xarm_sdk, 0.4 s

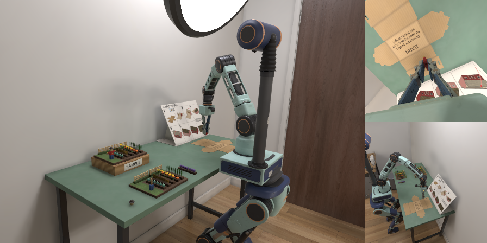R 457 -260 102, 1 -1 -100, 23 97 0, 12. Base. Camera -480 1224 554, 59 -77 -22, -79 -62 3
arm.set_servo_cartesian([456.9, -260.1, 101.6, -179.7, 0.7, 166.6])
arm.set_gripper_position(73)
base.move(0.0, 0.0, 0.0)

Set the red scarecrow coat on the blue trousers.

arm.set_servo_cartesian([433.6, -161.1, 106.8, -180.0, 0.2, 179.9])
arm.set_gripper_position(0)
base.move(-0.1, -0.1, 0.0)
